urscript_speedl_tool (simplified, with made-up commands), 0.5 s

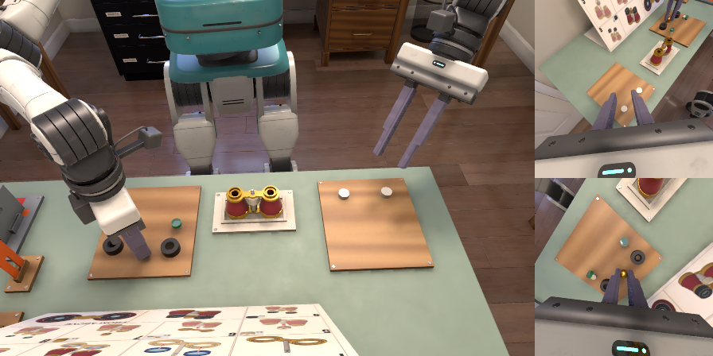R -231 530 304, 0 100 0, 56 0 -83, 16. L 196 441 419, -41 79 -46, -75 0 66, 34. Base. Camera 559, -2 76 65, 100 3 0

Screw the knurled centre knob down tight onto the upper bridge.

right: speedl(in_tool([0.014, 0.004, -0.086, 0.00, 0.00, -0.12]), a=5)
right: rq_move(255)
left: speedl(in_tool([0.000, 0.000, 0.000, 0.00, 0.00, 0.00]), a=5)
left: rq_move(186)
set_base([0.000, 0.000, 0.000])
